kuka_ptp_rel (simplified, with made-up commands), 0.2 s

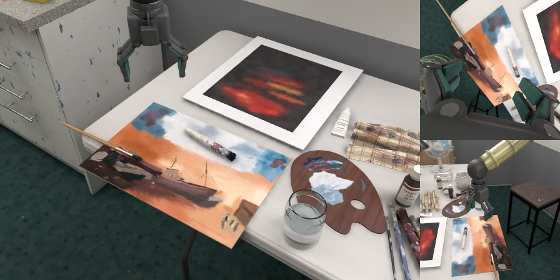R joints 135 3 17 76 -15 -62 -25, 879 -105 259, -1 1 -100, 68 -73 -1, 107. Torso joints 535. Camera 339 -633 754, 60 42 -69, 57 -82 -1

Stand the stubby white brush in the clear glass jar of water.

PTP_REL {A1 -4.09, A2 0.71, A3 1.10, A4 -3.25, A5 -2.66, A6 0.35, A7 -7.31}
GRIP(79.9)
